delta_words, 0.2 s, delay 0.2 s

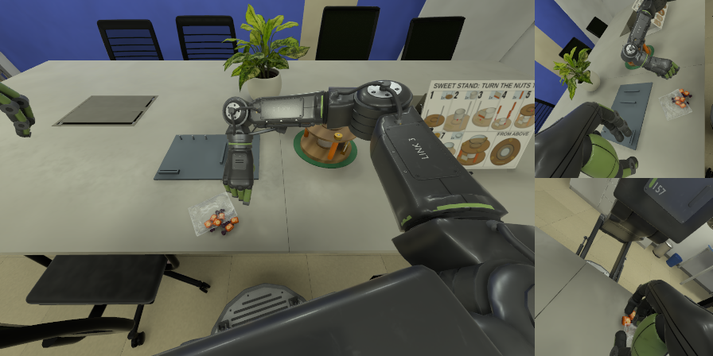R -54 428 292, 1 100 -1, -3 -1 -100, 14, tips 17 26 107, 17 68 108, 6 43 74, -10 40 66, -22 39 60. L -409 167 227, 0 100 0, -72 0 -70, 29, tips 15 -25 125, 24 -68 125, 7 -69 125, -10 -40 66, -21 -39 59. Base. Head -16 50. Camera 506, 0 77 64, 100 0 0

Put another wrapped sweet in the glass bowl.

R left 44 down 43 near 45 ccw 18t500499500i500500500m500500500r500500500l501500500 L right 0 tipaway 0 open 1t500500500r500500499l501500499 B500500500
